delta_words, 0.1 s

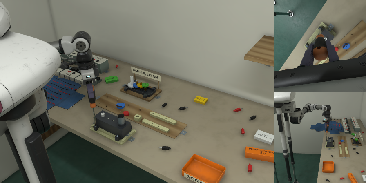R -234 690 1067, 0 100 -1, -26 1 97, 31. Camera 892, -3 55 84, 100 6 0

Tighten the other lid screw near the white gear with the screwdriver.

R down 4 near 1 cw 31 tipright 1 close 9
